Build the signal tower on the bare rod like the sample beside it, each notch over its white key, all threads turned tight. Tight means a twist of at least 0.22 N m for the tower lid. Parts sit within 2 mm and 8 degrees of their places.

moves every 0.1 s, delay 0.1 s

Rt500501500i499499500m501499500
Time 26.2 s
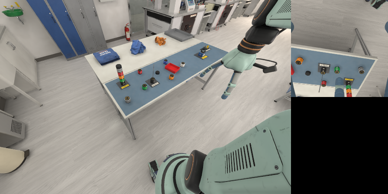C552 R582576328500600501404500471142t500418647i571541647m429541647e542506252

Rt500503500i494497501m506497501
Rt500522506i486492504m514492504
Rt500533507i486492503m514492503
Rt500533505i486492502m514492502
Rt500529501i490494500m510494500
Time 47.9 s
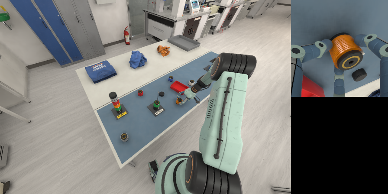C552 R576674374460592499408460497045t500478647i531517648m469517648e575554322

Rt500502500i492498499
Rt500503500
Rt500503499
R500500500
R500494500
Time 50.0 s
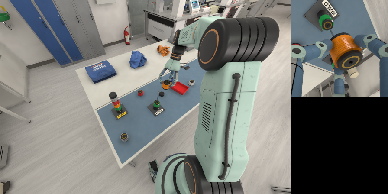C552 R531608363483592466454462420045t500479647i530517649m469517649e544525303

R479495497499496501500
R490498499
R497499500
hold
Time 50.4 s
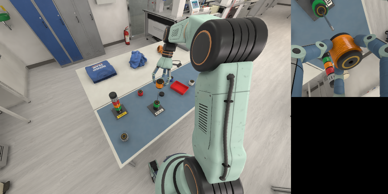C552 R522605361485592463461460417045t500479647i530517649m469517649e540525302

hold
R500505499
R500511499499500501500
R500518500
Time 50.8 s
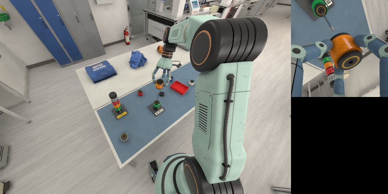C552 R521607361484591463461460417045t500479647i530517649m469517649e540525302

R501523500
R501524499
R500520499
R500515500
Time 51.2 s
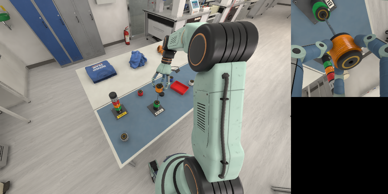C552 R522616361484591462462459417045t500479647i530517649m469517649e540527305

R500512500
R500513500
R500515500
R500521500
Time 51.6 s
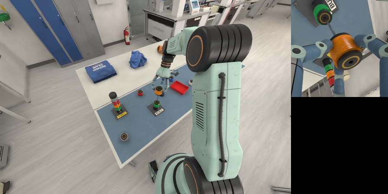C552 R522622361484591462462459417045t500479647i530517649m469517649e540529307

R500526499
R500529499
R500529500
R500530500
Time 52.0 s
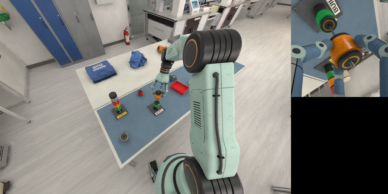C552 R522634361484591462462459417045t500479647i530517649m469516649e539533311

R499530499
R500528499
R500525499
R500519499t500501500
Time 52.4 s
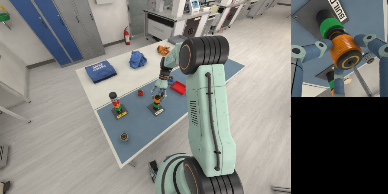C552 R522646361484591462462459417045t500479647i530517649m469516649e539538315

R500514499t500501499
R500508499t500502499
R500504500t500503498
R500502500t500504498
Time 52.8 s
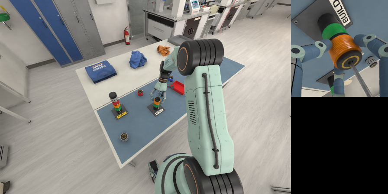C552 R522651361484591462462459417045t500478647i530517649m469516649e538541318

Rt500505499
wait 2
Rt500499500i507504500m493504500
Ri508504500m492504500
Ri508504500m492504500
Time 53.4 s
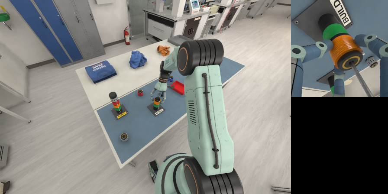C552 R522652361484591462462459417048t500479647i532518649m467518649e538541318

Ri507504500m494503500
Rt500501500i503502500m499501500
Rt500502500i501500500m501500500
Rt500503500i499499500m502499500
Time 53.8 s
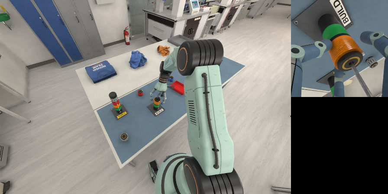C552 R522652361484591462461459417058t500478647i539522649m462521649e538541318

Rt500504500
Rt500504500i499500500
Rt500504499
hold
Rt500502498
Rt500484499i492496498m507497498
R500496500t500473499i498499498m501501498
R501491503t500473498i499500498
